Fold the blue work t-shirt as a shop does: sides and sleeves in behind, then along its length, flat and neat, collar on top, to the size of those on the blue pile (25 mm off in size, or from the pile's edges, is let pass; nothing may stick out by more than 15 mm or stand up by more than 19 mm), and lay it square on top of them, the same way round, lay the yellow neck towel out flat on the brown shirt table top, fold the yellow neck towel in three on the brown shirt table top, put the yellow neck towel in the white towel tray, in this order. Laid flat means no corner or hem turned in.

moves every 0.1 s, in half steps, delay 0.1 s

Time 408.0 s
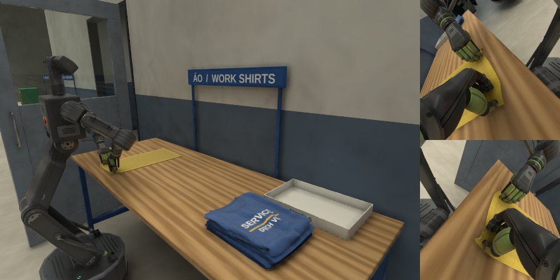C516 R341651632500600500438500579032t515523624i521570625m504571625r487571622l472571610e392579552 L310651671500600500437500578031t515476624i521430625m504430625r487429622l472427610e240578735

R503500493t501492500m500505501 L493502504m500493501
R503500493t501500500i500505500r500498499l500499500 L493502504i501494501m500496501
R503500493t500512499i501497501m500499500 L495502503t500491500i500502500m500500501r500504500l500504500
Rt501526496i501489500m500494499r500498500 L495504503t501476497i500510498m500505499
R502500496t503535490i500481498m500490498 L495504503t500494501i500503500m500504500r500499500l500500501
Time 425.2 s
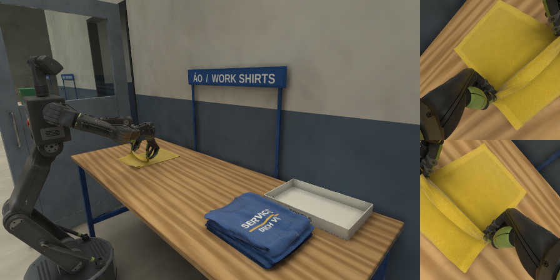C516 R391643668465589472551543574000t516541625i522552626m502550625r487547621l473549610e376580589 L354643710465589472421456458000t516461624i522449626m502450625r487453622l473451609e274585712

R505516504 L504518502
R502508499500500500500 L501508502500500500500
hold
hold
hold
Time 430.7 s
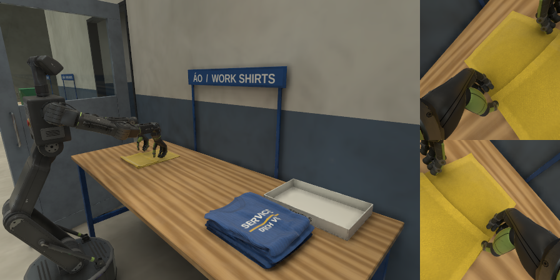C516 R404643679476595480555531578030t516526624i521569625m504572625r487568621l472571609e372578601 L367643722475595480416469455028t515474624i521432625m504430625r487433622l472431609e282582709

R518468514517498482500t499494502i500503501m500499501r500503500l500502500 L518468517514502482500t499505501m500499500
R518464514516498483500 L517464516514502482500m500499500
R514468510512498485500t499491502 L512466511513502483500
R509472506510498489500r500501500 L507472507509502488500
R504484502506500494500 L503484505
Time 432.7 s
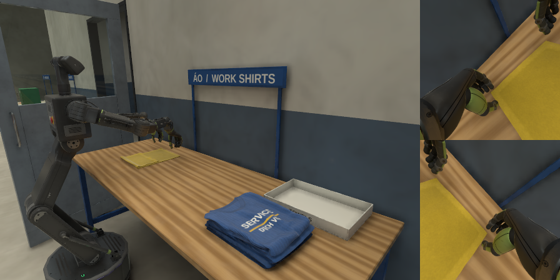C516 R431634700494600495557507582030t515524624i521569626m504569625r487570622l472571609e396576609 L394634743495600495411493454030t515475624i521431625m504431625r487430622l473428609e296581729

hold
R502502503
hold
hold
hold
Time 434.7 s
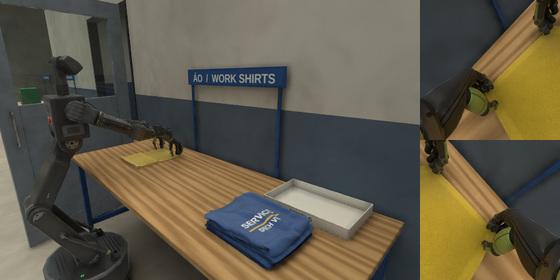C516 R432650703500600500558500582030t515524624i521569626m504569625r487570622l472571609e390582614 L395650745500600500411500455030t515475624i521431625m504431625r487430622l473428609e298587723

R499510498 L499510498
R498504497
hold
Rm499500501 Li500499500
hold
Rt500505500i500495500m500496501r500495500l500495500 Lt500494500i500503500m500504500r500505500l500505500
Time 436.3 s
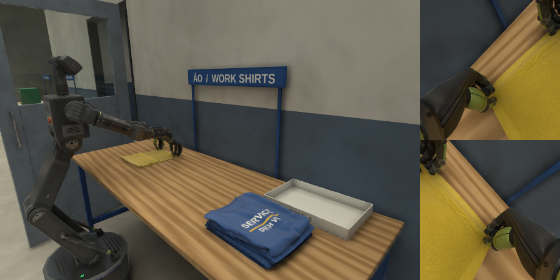C516 R432651703500600500558500582005t515534625i521554626m504554625r487555622l472556609e389583616 L396651745501600500411501455010t515466625i521441625m504442625r487447622l473443609e299587722

Rt500504499m500495500r500495500l500494500 Lt500493499i500505500m500505500r500505499l500505500
Rt500506498r500494500l500495500 Lt500492499i500506500m500505500l500505500
Rt502520493i499489496m501495497 Lt500497499i500506499m500506499l500504500
Rt504534486i498482492m501492495 Li500507499m500502499
Rt505543478i498476489m501489493 Lt500493498i500503499m500503499
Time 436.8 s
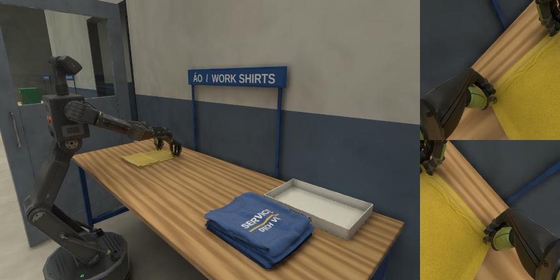C516 R432651703500600500557500582002t515535625i521554626m504551626r487547622l472549609e389583616 L396651745501600500411501455005t515466626i521446626m504445626r487453621l472450609e299587722

Ri497477489 Lt502479493i499509496m500505497
Lt503465485i498516492m501509495
Lt505458478i498520490m501512494
Rm503489494
Lt506460479
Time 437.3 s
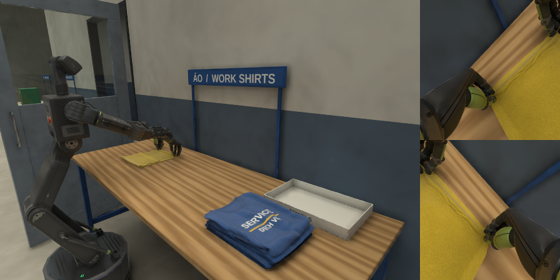C516 R432651703500600500557499582000t515538625i522554626m502552626r487547622l472549609e389583616 L396651745501600500411501455001t515463625i519447625m504446626r487453621l473451609e299587722

hold
hold
Lt504460479i498522490m500512494
hold
hold
Lt504459478
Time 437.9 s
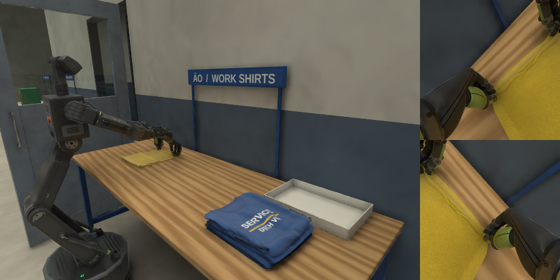C516 R432651703500600500557500582000t516538625i522554626m505552626r487547622l472549609e389583616 L396651745501600500411501455000t517462625i521447626m502449625r487453621l473451609e299587722

Li498523489
hold
Li498523489
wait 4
R497498495 L496500498
R496490493 L495490496
R493474493 L492474495499500503500
R490458492498500501500 L490458492
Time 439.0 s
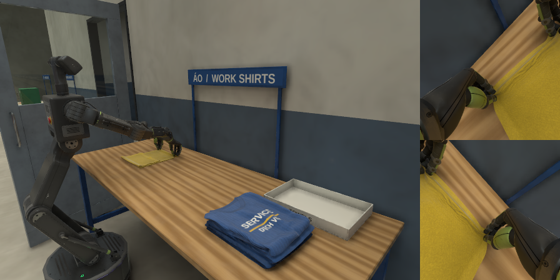C516 R432650703500600500558500582000t516539625i522554626m505553626r487547622l472549609e389583615 L396650745500600500411500455000t516461625i521447626m502450624r487453621l473451609e299587722

R488448489 L487448487500498500500
R484446486500498500500 L483448484
R479448482502498499500e523482469 L479450482502500499500e478486521
R475452478503498498500 L475450478502502496500e470488523
R471456473504498495500 L468454475502502496500e466494521
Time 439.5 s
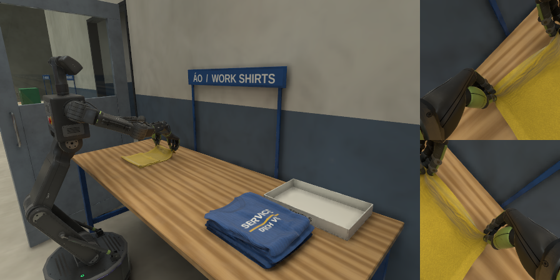C516 R428638700500600500557500582000t516539625i522554626m505553626r487547622l472549609e395580607 L392638742500600500411500454000t516461625i521446626m502451624r487453621l473451609e293584728

R468458471504498495500 L466458472504500495500e464496518
R467462469504498495500 L463464471504500495500
R467468469506498494500 L462470469504502495500
R463474467505498492500 L461474468506500494500
R459476464506498491500 L457476465508500490500
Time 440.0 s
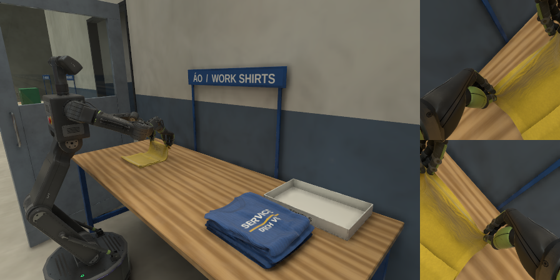C516 R420628693505600505555493583000t516539625i522554627m505553626r487547622l472549609e399578594 L384628735505600504411506455000t516461625i521446626m502451624r487453621l473451609e282584733

R458478463508500490500 L456480464508500490500
R457484461508500490500 L455484462508500490500
R458492463508498490500 L455490462508500490500
R459498464506498491500 L456498464508500490500
R458504463507500489500 L456506464509498492500
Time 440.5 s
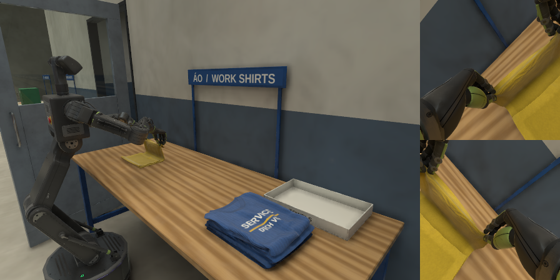C516 R409623684514598512553482583000t516539625i522554627m505553626r487547622l472549609e399581581 L372623725515598511412519456000t516461625i521446626m502451624r487453621l473451609e270587734

R458510463507500489500e491516463 L456512464509498492500e464514494
R458518463508500490500e488518462 L456516464508500490500
R461520463508500490500e485522465 L456520464508500490500
R462524465507500489500e482524467 L459524464508500490500
R464526468507498489500 L463526467508500490500
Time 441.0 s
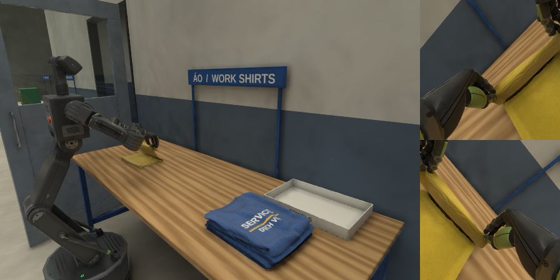C516 R399627674524595519551471581000t516539625i522554627m505553626r487547622l472549609e396587571 L361627716524595519415530457000t516460625i521446627m502451624r487453621l473451609e259592732

R468532471508498490500 L465532470508500490500
R469536472506500491500 L466538472506498491500
R470540474506500491500 L469540472506498491500m503508496
R472542475506500491500 L471542476506500491500
R477540479505498492500 L475540478507500493500
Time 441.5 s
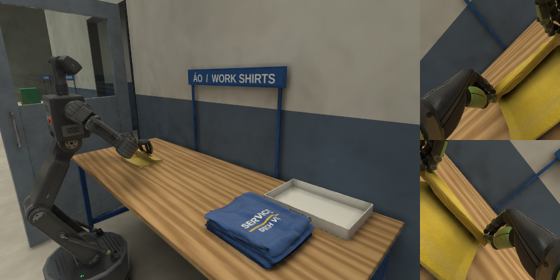C516 R390636667532591526547461579000t516539625i522554627m505553626r487547622l472549609e389594563 L352636708532591526419541459000t517460625i521446627m503450624r487453621l473451609e250598726

R481536484503498493500 L479536482506500494500m500510495e484514486
R485528488502500496500 L485526488
R491518494503500498500 L490518495502500499500
R498506497
hold
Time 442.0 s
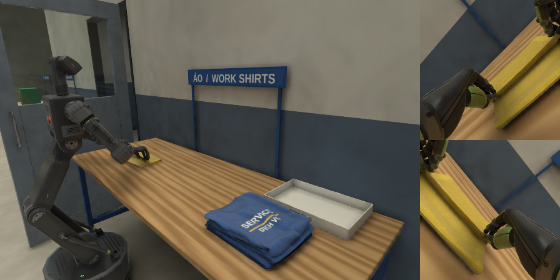C516 R386644663536588529544456578000t516539625i522554627m505553626r487547622l472549609e384599559 L348644704537588529420546460000t517460625i521446627m505450625r487453621l473451609e245602722

L499498498
hold
R499498498
R498498497 L494498499
R494496494 L493496497
hold
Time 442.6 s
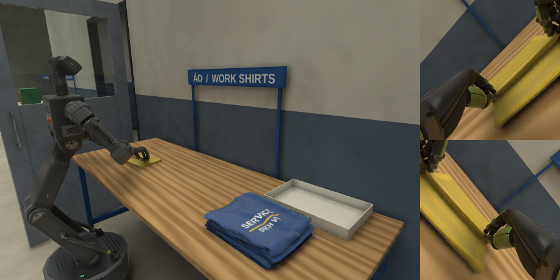C516 R385645663537588530544456578000t516539625i522554627m505553626r487547622l472549609e384599559 L347644704537588529420546460000t517460625i521446627m505450625r487453621l473451609e245602722

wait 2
Rt504537480 L497498499t503461479m500509495
R498496497t502525488i497487494m499496496r499507501l498507501 L496496498t501474488i499514494m499501498r499493502l498493501
R497496495498500501500t500499498i498506499m499512499r499520502l498518501 Lt499501498i500494499m499486501r499483502l497482502
R497496495t499479500i499520499m499521500r498529501l500525500 L496496498498500501500t498521500i499482500m500479501r499474501l499477501
R498494497t500475501i500520499m500517500r501520500e507494503 L495496496t497526500i499479498m500481500r500482499l502478499
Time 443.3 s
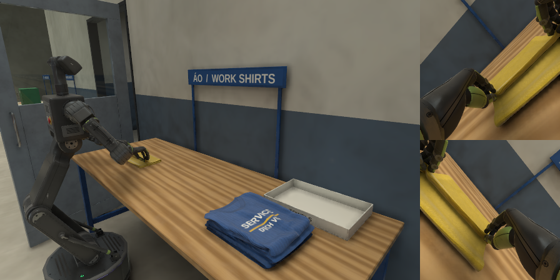C516 R385644662536589529544456578002t515540624i521557626m504557625r486554623l470556610e384599558 L347644703537588529420546460000t517459624i522443627m504447624r486446623l471444611e245602722

R496494498i500517499m500514500r502508498 L495494496m500484500r502492498
R493496497499500503500t500492500i500506500m500506500r502504498l501507499 L495496496t500509500i500493499m500492500r501493499
R493496497m500502500 L495496496498500501500i500499500
R495494496498500501500t500501500r500503500 L495494496t500499500
Lt500499500
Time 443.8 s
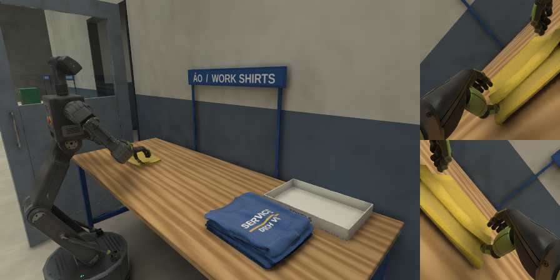C516 R384643662535589528545457578045t515517624i521577626m504577625r488576621l472578609e385598558 L346643703536589528420545460046t515484625i521423625m504424625r487424622l473422610e244601722

R495496496 L496496498499500503500
R495496496 L496496498
R495496496498500501500 L496494498
L498496497
R499496498 L498498497
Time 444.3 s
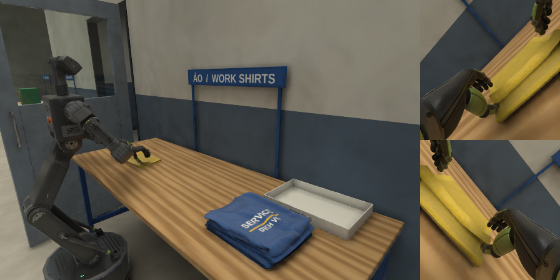C516 R383643661535590527545458579044t515517625i521577626m504576625r488577622l472579609e385598558 L345643702534590527419543460044t515483625i521424625m504423625r487423622l473422610e244601723

hold
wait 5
R498500501 L500498500
hold
hold
hold
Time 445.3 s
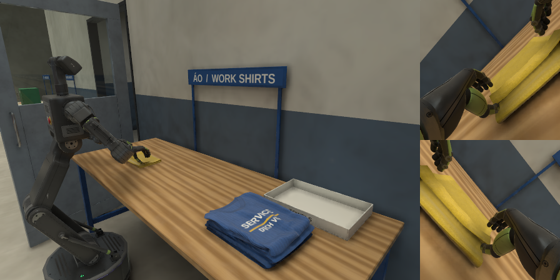C516 R383643661535590527545459579044t515517625i521577626m504576625r488577622l472579609e385598558 L345643702534590527419543459044t515483625i521424625m504423625r487423622l473422610e244601722

R501492502497500507500 L500496500494498506500
R502490503491500512500 L504492502489498512500
R506486506486502518500 L509490504486498518500
R507486507482502523500 L511490503483498522500
R508488509481502526500 L511490503480498524500
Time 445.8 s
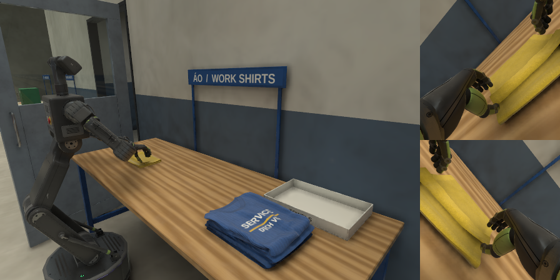C516 R384641662525595519550470581044t515517625i521576626m504576625r488577622l472579609e388595560 L346642703524595520416531455044t515483625i521424625m504423625r487423622l473422610e247600724

R507494507481502526500 L510492505480498524500e536480520
R507496507480500524500 L509494506480500524500
R507498507480500524500 L507498507480500524500
R509500506482500523500 L509502506480500524500
R509502506483500525500e519478531 L509502506480500524500
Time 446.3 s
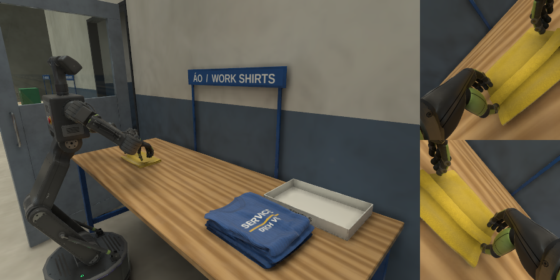C516 R386641664502600501554498584044t515517625i521576626m504576625r488577622l472579609e393590568 L348641704501600501413502451044t515483625i521424625m504423625r487423622l473422610e257596729

R506506506481500526500 L508504505480500524500
R503508505482500523500 L504508502480498522500
R501512502484500519500 L500512500484498519500
R497514495488500515500 L496514498488500515500
R489508490494500509500 L490508492
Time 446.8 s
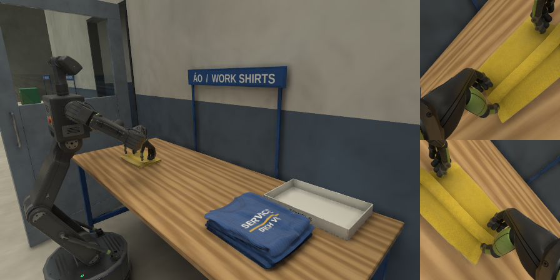C516 R386644664481597484552524582044t515517625i521576626m504576625r488577622l472579609e397586575 L349644704481597484415475453044t515483625i521424625m504423625r487423622l473422610e265594730

R484502486 L484502486499500503500
R477500482 L477500482
R473498479 L473498479500500500500
R472496477 L472496477
R472494477 L472494477
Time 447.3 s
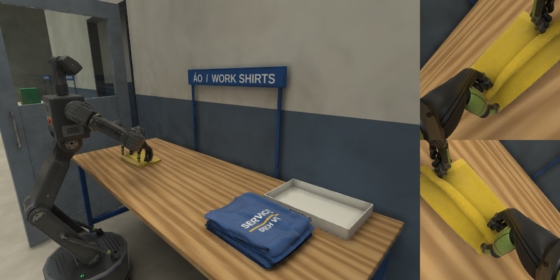C516 R381644660478596483552526582044t515517625i521576626m504576625r488577622l472579609e396587574 L343645700478596483416473454044t515483625i521424625m504423625r487423622l473422610e263595730

R472490477 L473490479
R473488479 L472488477e486494504
R473490479 L472488477
R472490477 L472490477
R472488477 L474490476
